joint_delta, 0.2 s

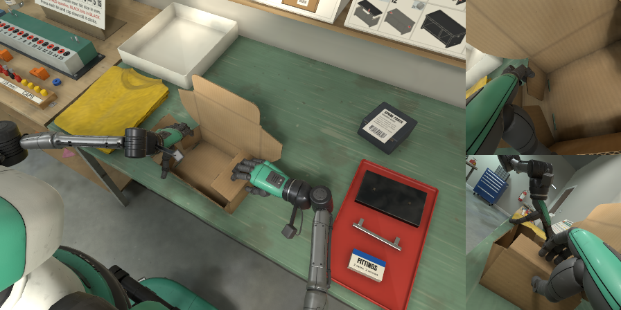R joints 35 38 -33 81 121 -70 -84, 486 -94 81, 2 63 -77, 1 77 63, 35, tips 15 27 123, 21 78 126, 4 78 126, -12 78 122, -26 75 110. L joints 59 48 -72 117 28 -81 75, 485 134 54, -1 0 -100, -99 -14 1, 96, tips 15 36 106, 21 -130 107, 4 -131 108, -13 -131 104, -31 -125 84. Torso joints 261. Base. Camera 141 -317 838, 45 33 -83, 51 -86 -6

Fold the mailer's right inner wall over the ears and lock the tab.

R501499499499499500500499t500500500i500500500m500499499r500500500l500500500 L499499499499495499504500t501499502i498500500m502502501l500500500 B500500500
